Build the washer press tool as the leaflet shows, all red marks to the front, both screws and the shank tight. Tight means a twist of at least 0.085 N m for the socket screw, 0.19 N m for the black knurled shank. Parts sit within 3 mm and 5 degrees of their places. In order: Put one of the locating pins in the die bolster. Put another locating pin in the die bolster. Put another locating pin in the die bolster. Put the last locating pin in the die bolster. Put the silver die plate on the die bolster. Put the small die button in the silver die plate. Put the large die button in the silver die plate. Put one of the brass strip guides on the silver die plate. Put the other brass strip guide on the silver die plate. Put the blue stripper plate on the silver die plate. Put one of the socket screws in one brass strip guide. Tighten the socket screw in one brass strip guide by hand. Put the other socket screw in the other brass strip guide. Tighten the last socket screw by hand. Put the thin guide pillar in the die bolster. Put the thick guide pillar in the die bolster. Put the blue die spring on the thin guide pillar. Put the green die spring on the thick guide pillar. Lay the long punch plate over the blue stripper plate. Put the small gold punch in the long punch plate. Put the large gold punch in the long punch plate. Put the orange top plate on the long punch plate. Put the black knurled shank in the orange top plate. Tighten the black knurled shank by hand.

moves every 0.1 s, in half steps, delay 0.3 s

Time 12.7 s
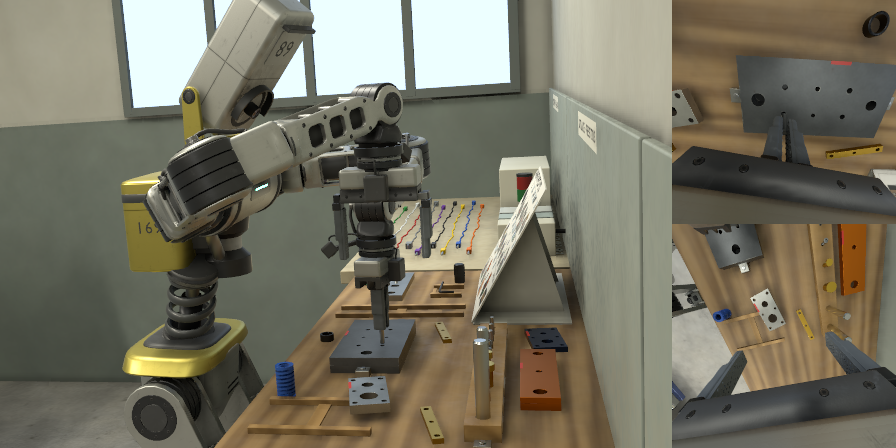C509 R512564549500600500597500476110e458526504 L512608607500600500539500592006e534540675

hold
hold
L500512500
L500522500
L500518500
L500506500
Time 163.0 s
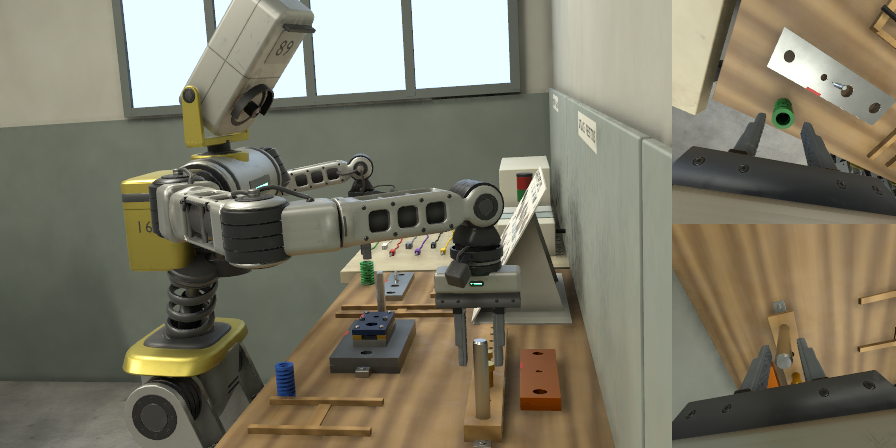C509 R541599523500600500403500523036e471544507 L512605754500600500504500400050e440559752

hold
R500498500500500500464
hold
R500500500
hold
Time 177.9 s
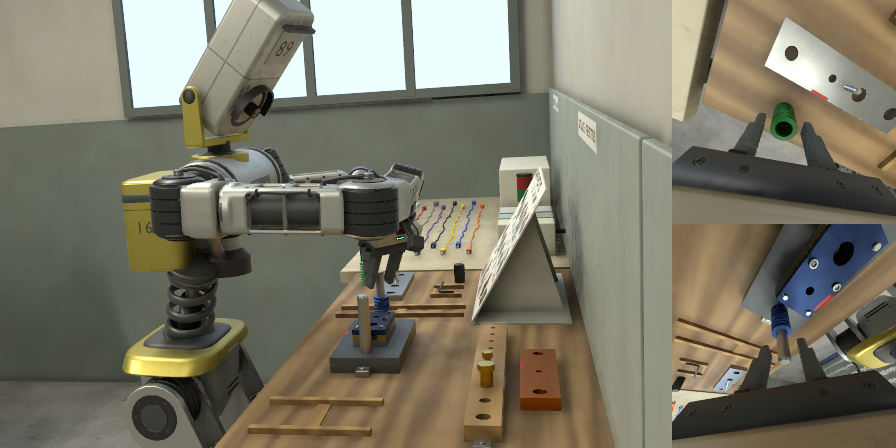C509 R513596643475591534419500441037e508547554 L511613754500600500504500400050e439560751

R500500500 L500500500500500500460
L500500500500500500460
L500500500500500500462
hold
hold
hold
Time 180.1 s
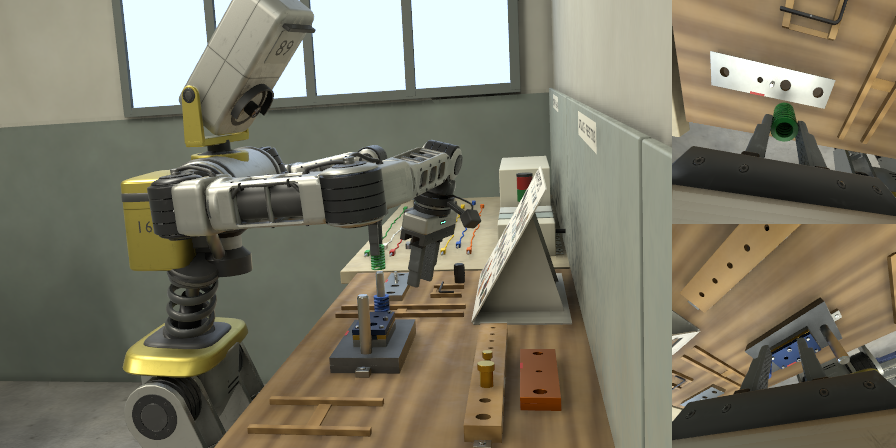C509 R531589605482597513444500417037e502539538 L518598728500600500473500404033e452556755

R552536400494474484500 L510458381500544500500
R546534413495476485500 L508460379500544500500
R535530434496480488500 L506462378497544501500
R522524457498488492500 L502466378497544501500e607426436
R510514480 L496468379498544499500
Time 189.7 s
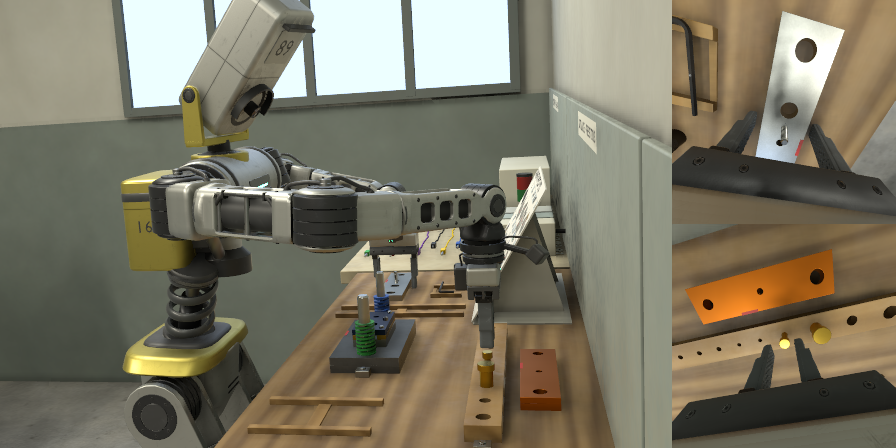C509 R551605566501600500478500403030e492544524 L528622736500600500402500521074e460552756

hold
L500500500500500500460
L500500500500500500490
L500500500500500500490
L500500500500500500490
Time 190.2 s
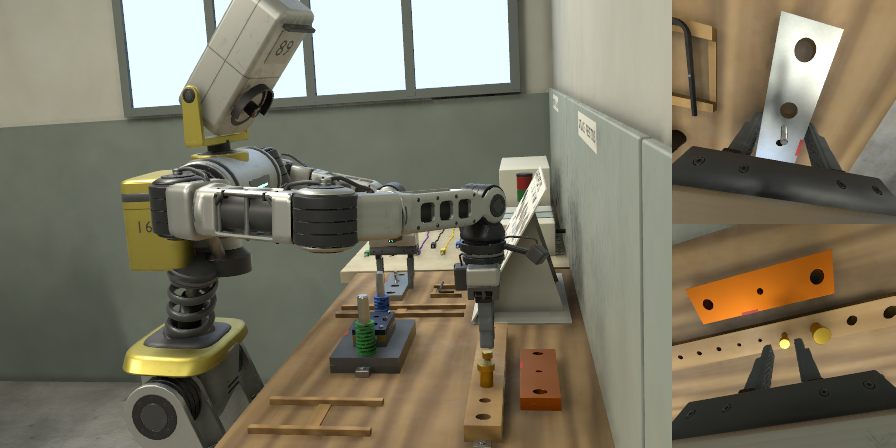C509 R551605566501600500478500403030e492544524 L528622737500600500402500522057e460551756

hold
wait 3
L500486500
L500470496e496506500
L500448478e494510498
L496434457
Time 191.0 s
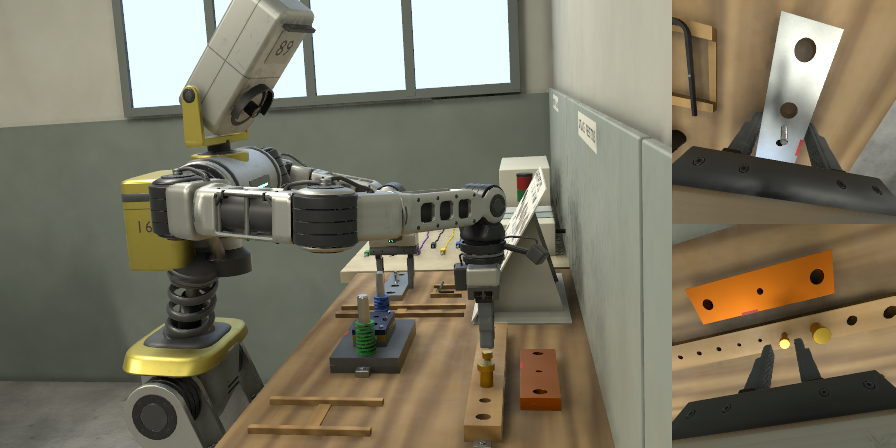C509 R551605566501600500478500403030e492544524 L528622737500600500402500522058e460552756

L490420430
L486420406
L483422389
L481426384
L480426383
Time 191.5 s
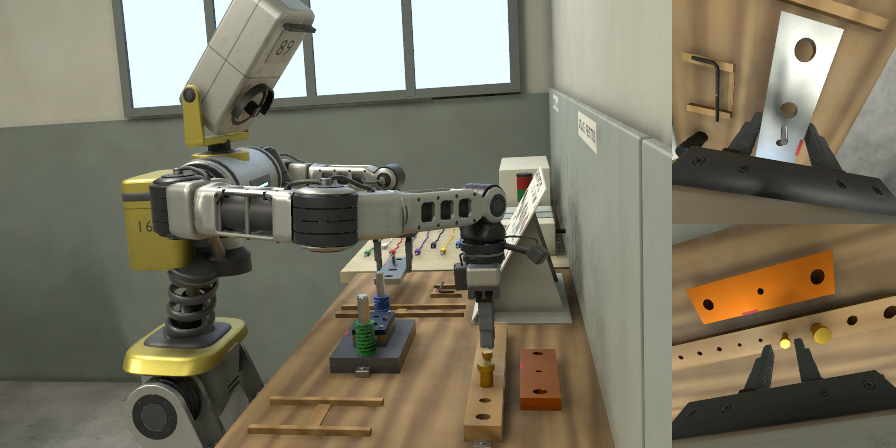C509 R551605566500600500478500403030e492544524 L526608726500600500402500521058e460552755

L480428383
L481436384
L481444384
L481456381e608428446
L481466381e604418429
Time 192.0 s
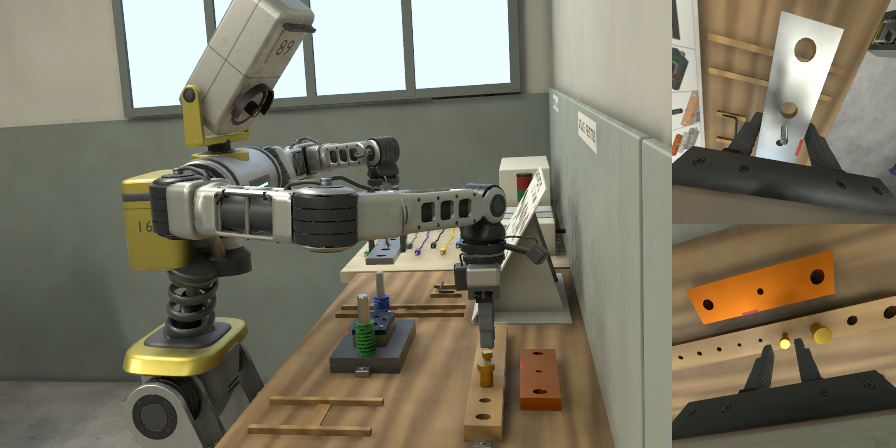C509 R551605566500600500478500403030e492544524 L521591695500600500402500521058e477544754

L481476384
L482484382500500500500
L481490381
L482494379
L481500381e564464373
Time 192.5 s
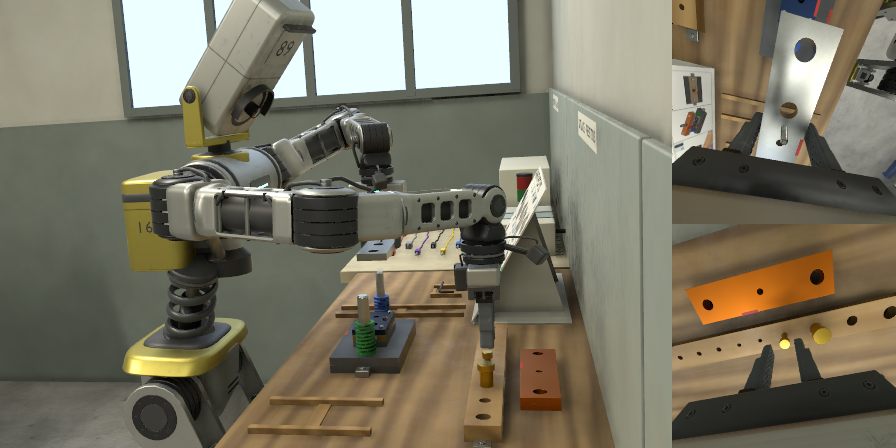C509 R551605566501600500478500403030e492544524 L516583665500600501402500522058e504526738

R500500500 L482502382e550470373
L483502389e537480379
L484502402e524490395
L488504429e513498420
L494504454e506500449
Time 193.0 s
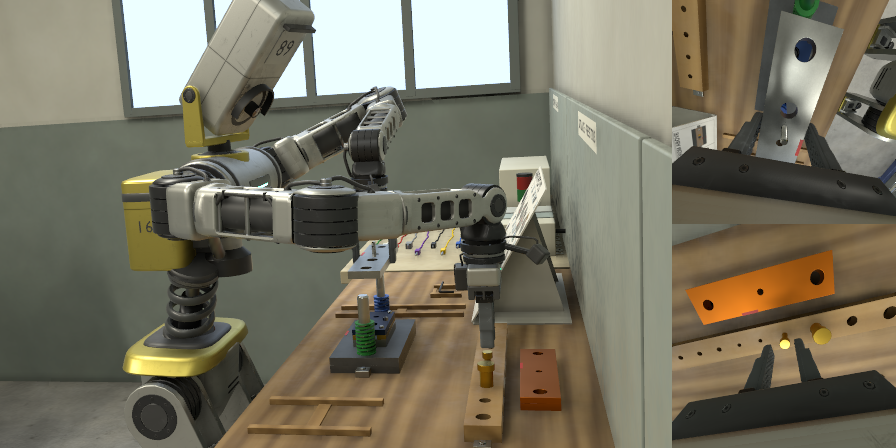C509 R551605566501600500478500403030e492544524 L511585634500600501402500522058e524516706

L499502476e503502476
L501500491e501500491
Le498498499
L500492500
hold
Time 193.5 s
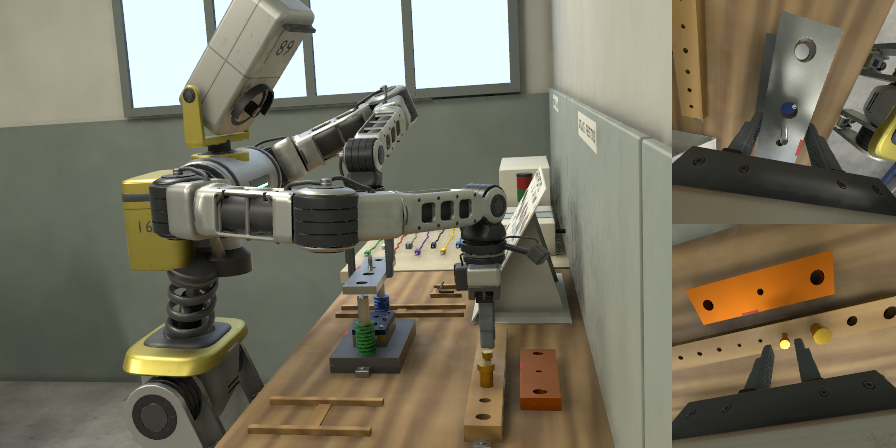C509 R551605566501600500478500403030e492544524 L509588620500600501402500522058e528515688

hold
L500496500
L498502499
L498504499
L498502499
hold
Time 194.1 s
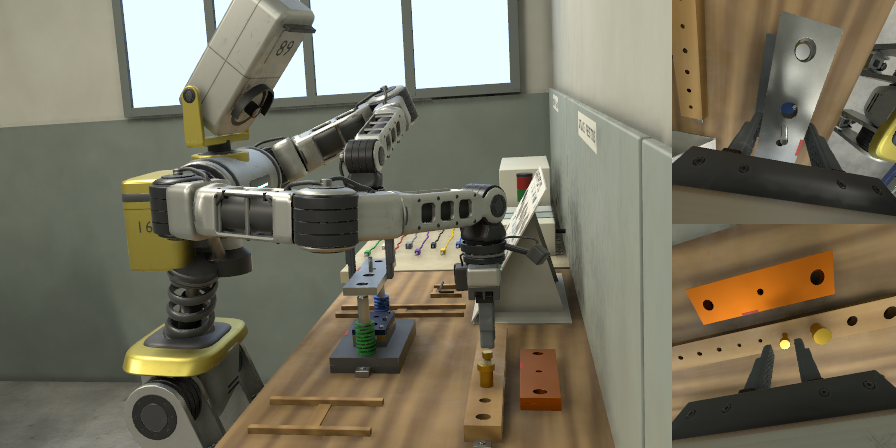C509 R551605566501600500478500403030e492544524 L509588620500600500402500522058e528516688

L500494500
hold
hold
L500504500
L500520500
L499540502
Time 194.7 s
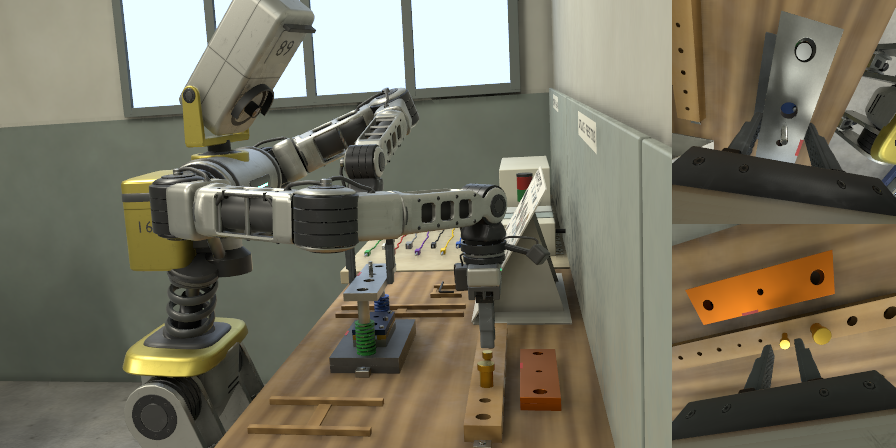C509 R551605566501600500478500403030e492544524 L509590620500600500402500522058e529517687

L499548502
L497534501
L498510499
L500496500
L500496500
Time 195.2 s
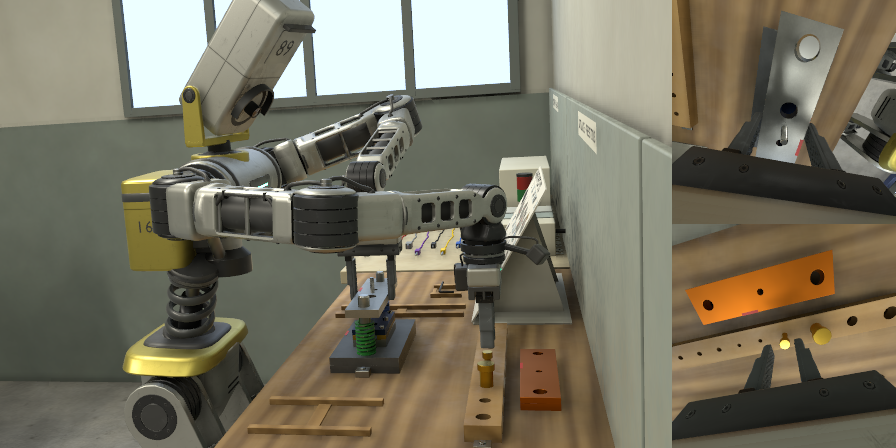C509 R551605566501600500478500403030e492544524 L509599620500600500402500522058e531521685

hold
hold
L500504500500500500510
L500504500500500500507e498494496
Le498494496
hold
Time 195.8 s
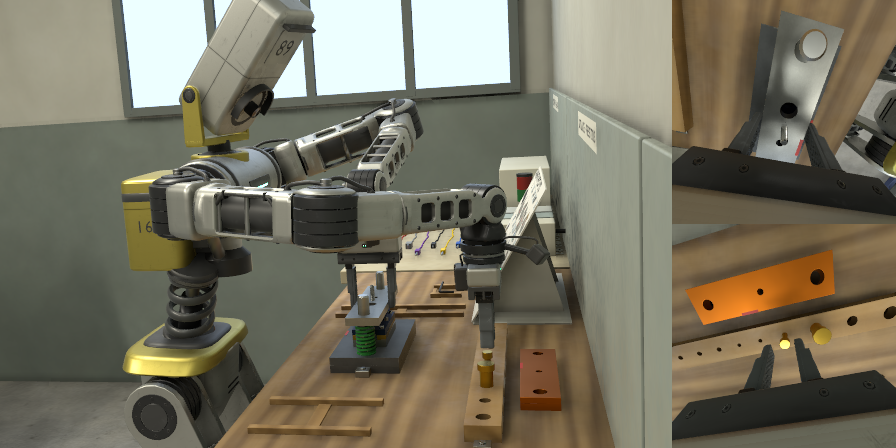C509 R551605566501600500478500403030e492544524 L509601620500600500402500522058e531522685

R498504499 L499496502
R496514500499500502500 L499486502
R496522500 L500474500
R500522500 L500462500
R500518500 L500462500
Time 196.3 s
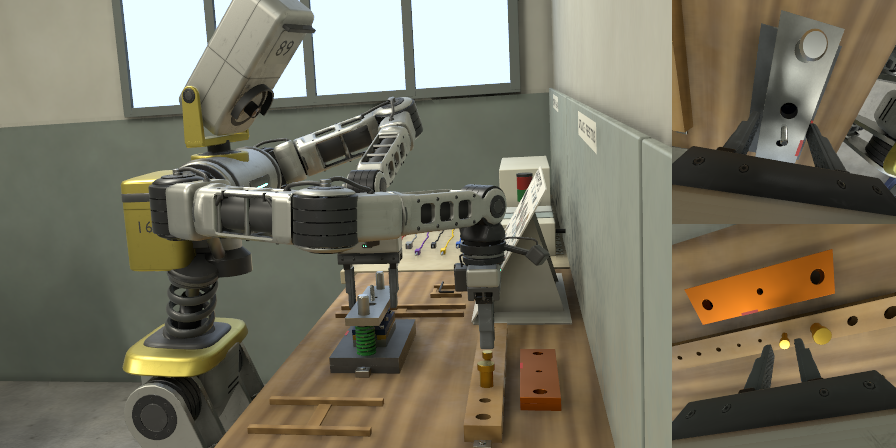C509 R551605566500600500478500403030e492545524 L509601620500600500402500522065e531522684

R500510500 L500472500
R500504500 L500484500
R500502500
hold
R500500500500500500470
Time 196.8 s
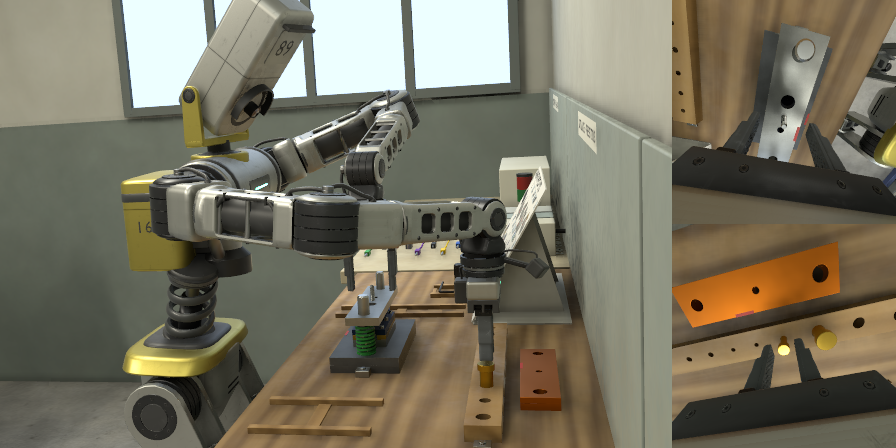C509 R551610566500600500478500403030e492547525 L509593620500600500402500522065e529518686

hold
hold
hold
hold
hold
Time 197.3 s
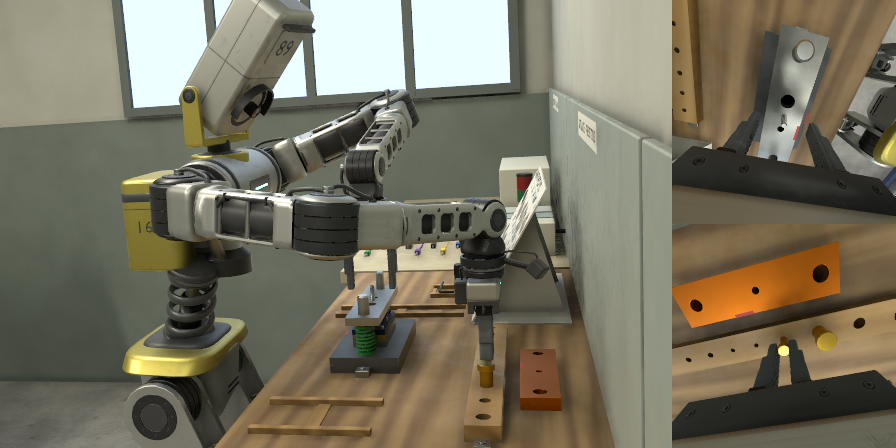C509 R551610566500600500478500403014e492547525 L509593620500600500402500522065e529517687

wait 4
R500474500 L507488519500488500500
R498450503 L519478541500470500500
R488438519500492500500 L531472567500450500500
R475442536500482500500 L541472588500434500500
R459440561500468500500 L548480604500426500500e458494615
R445440583500458500500 L549490609500422500500
R435444599499452502500 L551498610500420500500
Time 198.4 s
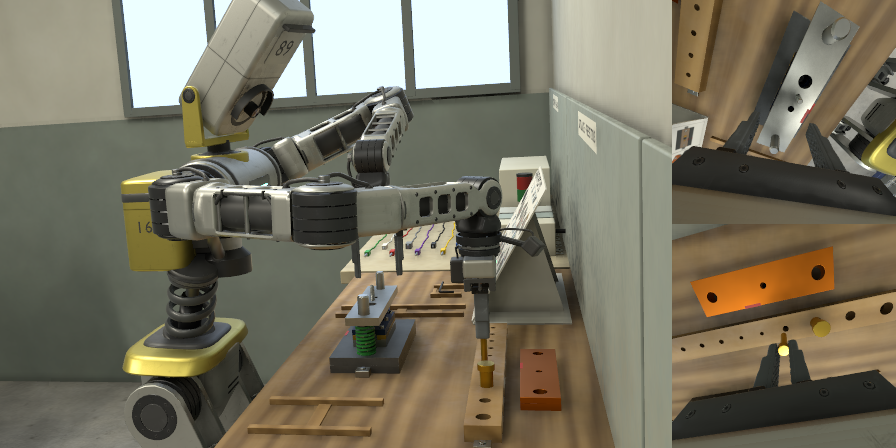C509 R549600568500600500482500402014e492543524 L514588631500600500400500495065e527516697

R433448602499450502500 L552506609503418499500
R432452604502448501500 L552512609503418499500
R429456604502446501500 L552516609503418499500
R431462605500448500500 L551522610500420500500e437538566
R433472602499448502500 L552524611500420500500
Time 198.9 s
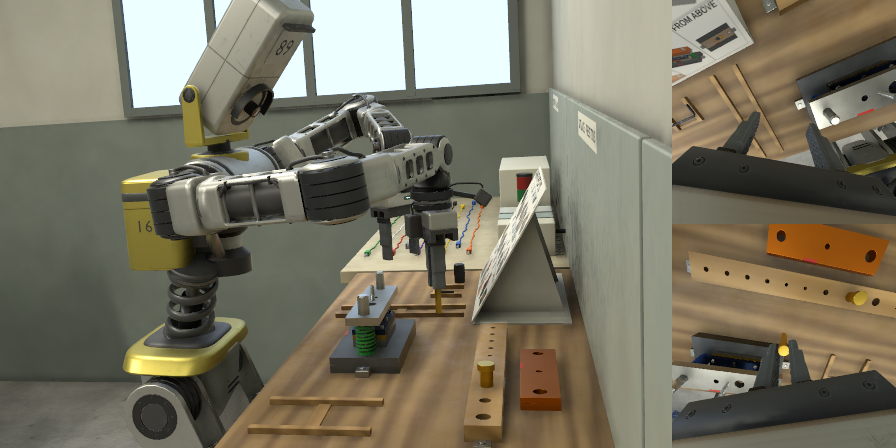C509 R533585592500600499522499403014e496536529 L527587659500600500430499429065e514519727

R437484595499452502500 L553526610501418498500
R445498583502458501500 L553528610503418499500
R459514561502470501500 L553532610502420501500
R475526539502480501500 L552532609502420501476
R488534519 L553530610503418499500
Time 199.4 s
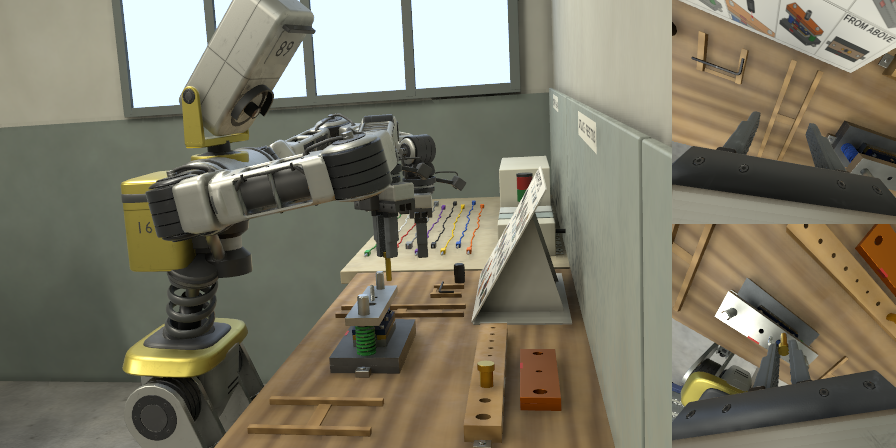C509 R515578619500600499564499423014e504530546 L541593689500600499498499400065e497531744

R496534507 L553530610503418499500
R500524500 L553528610503420499500
R501512498500500500500 L553526607501422498500
L548524599501426498500
L543522589501434498500
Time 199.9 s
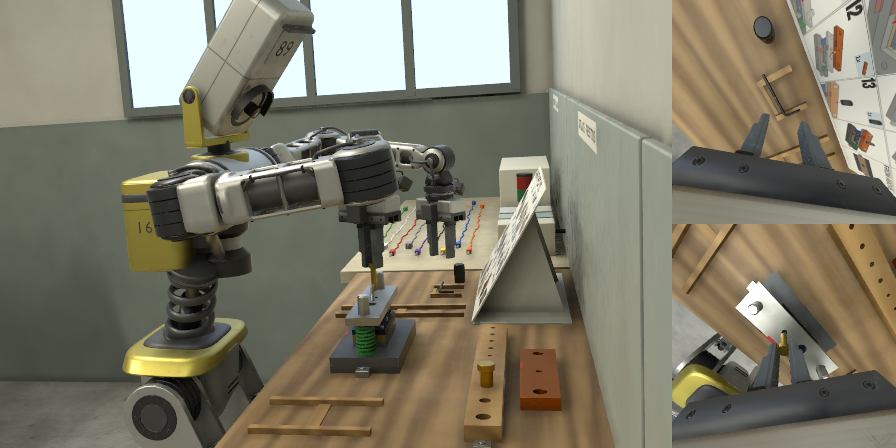C509 R511585626500600500573500432014e507533554 L555601718499600499567500426041e490538749

L533518564503452499500
L522514540503470499500
R500500500 L513508517501486498500
L506502506
hold
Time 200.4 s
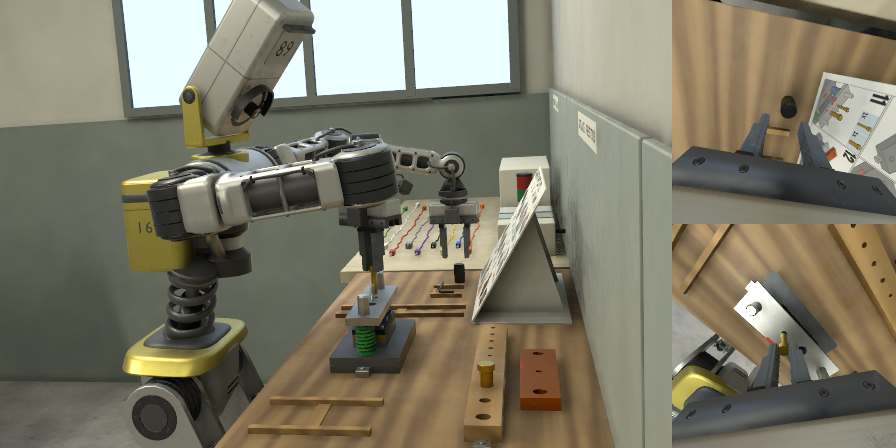C509 R511586626500600500573500432014e507534554 L565607741500600500597500475041e494539747

hold
R500504500
R500508500
R500510500
R501510498
hold
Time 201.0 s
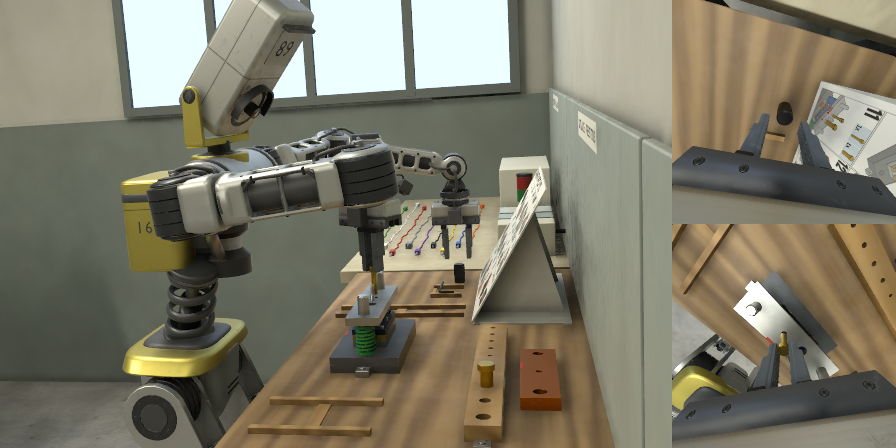C509 R511586626500600500573500432014e507534554 L566608742500600500598500478041e495539747

hold
R500500500
hold
R500502500
R500514500
R500528500
R500542500
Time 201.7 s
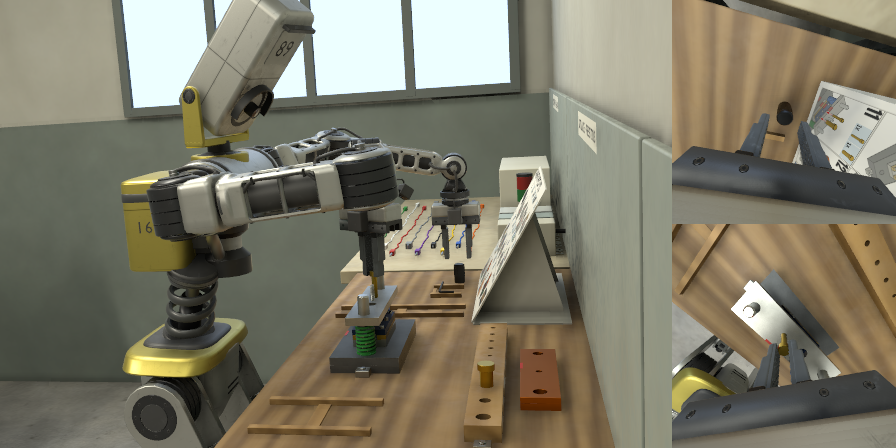C509 R511588626500600500573500432014e507535554 L566608742500600500598500478041e495539747

R500546500
R500534500
R500516500
hold
R500502500
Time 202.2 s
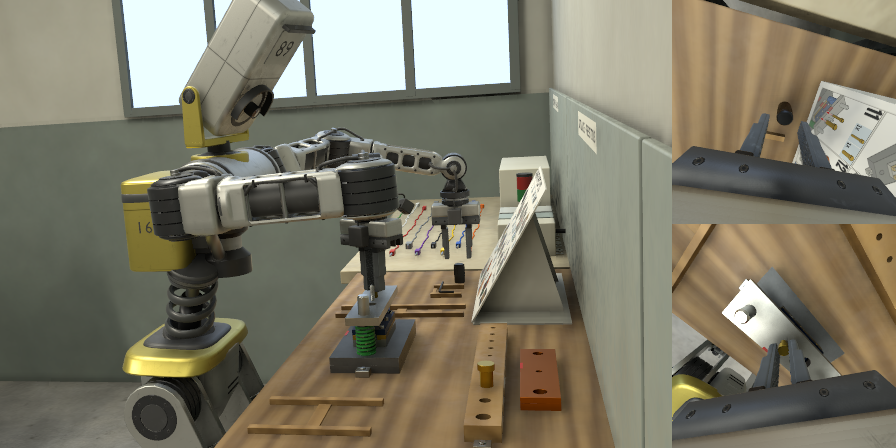C509 R511596626500600500573500432014e508540554 L566608742500600500598500478041e495539747

hold
hold
R500502500500500500510
R500502500500500500509
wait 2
R500490500
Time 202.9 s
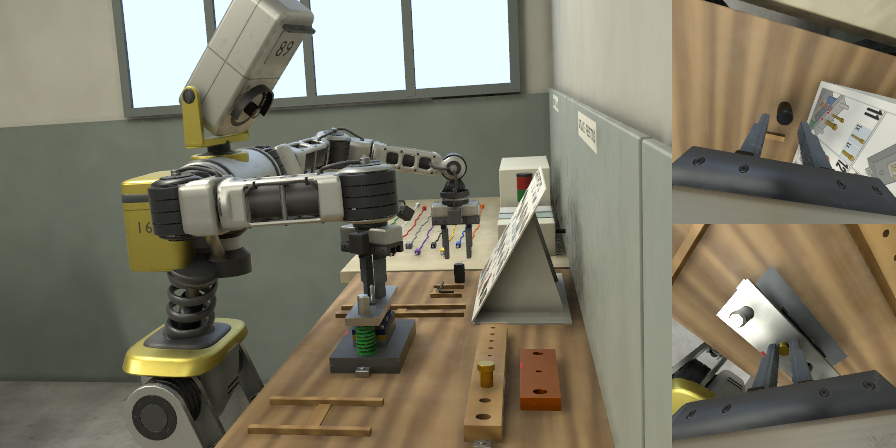C509 R511598626500600500573500432024e508541554 L566608742500600500598500478041e495539747

R500472500
R505456492500504500500
R514450474500510500500e490466475
R526456448500520500517
R537472424500532500500
R546488406500540500500
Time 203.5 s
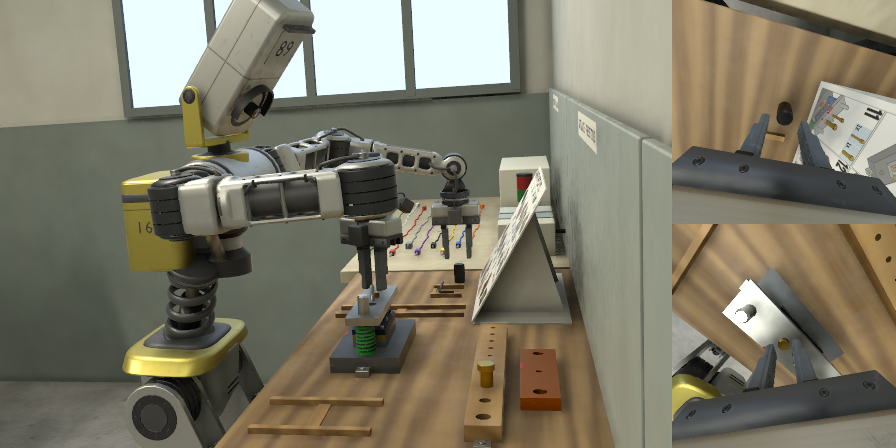C509 R511593625500600500573500431023e507538553 L566608742500600500598500478041e495539747

R552500396500542500500
R554512392500544500500
R553520394499544502500
R553526394497544501500
R553530394498544499500
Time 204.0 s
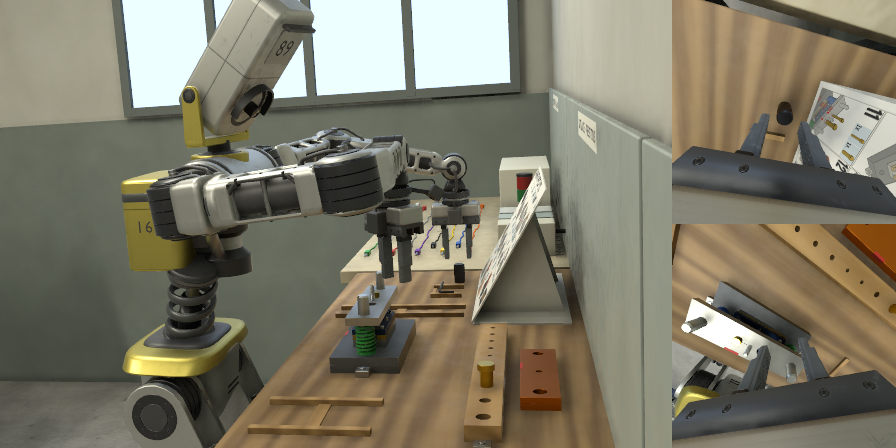C509 R521587605500600500550500413040e500535536 L566608742500600500598500478041e495538747

R553532394500544500500
R554534392500544500500
R553534398500540500500
R547532407498538499500
R536530425498530499500
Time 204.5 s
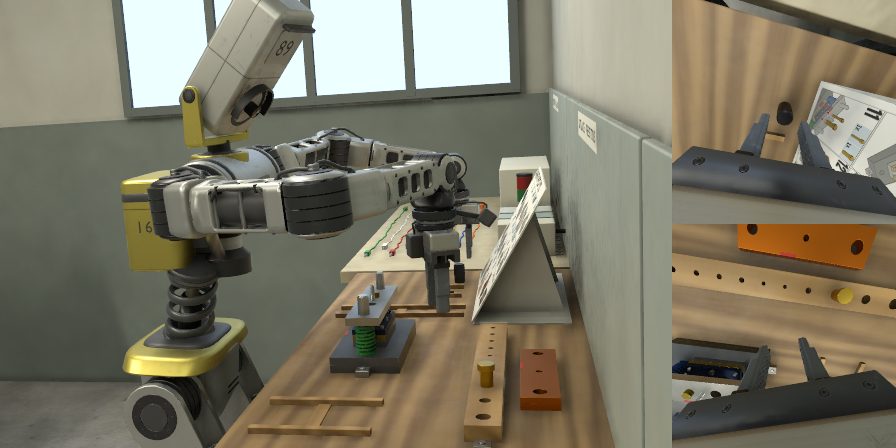C509 R536594576499600500510500401040e489540521 L566608742500600500598500478041e495538747

R526528448499522497500
R515522472498512499500
R506516490
R503510499500500500500
hold
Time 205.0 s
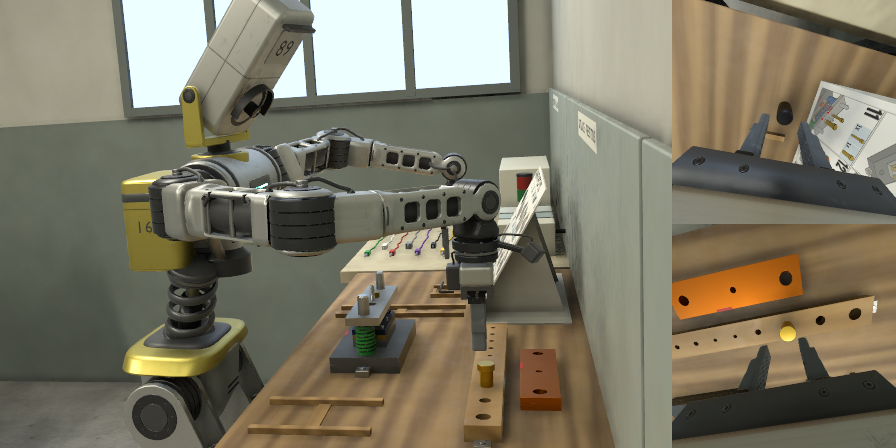C509 R547602554500600500479500402040e485544517 L566608742500600500598500478041e495538747

R500500500
hold
hold
R500510500
R500520500
R499524502
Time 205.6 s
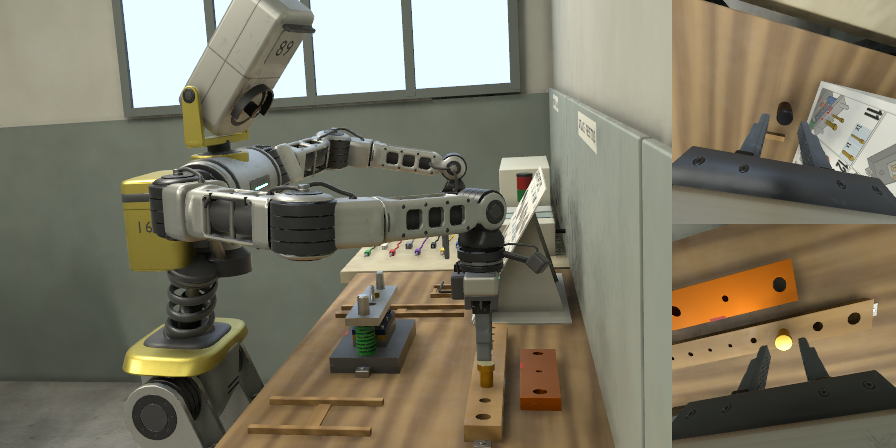C509 R548605552499600500478500403040e485545517 L566608742500600500598500478041e495538747

R499520502
R500514500
R500508500
R500504500
hold
